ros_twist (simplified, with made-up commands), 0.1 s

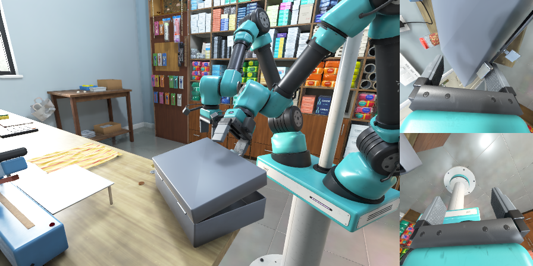R 446 -206 114, 0 1 -100, 0 -100 -1, 94. L 516 46 155, 62 33 -71, -74 -5 -67, 85. Camera 828 512 370, -40 -86 -30, -91 42 2

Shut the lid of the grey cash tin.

right_twist: {linear: {x: 0.000, y: 0.000, z: 0.000}, angular: {x: 0.00, y: 0.00, z: 0.00}}
right_gripper: {position: 0.094}
left_twist: {linear: {x: -0.029, y: -0.003, z: -0.093}, angular: {x: 0.12, y: -0.17, z: 0.11}}
left_gripper: {position: 0.085}
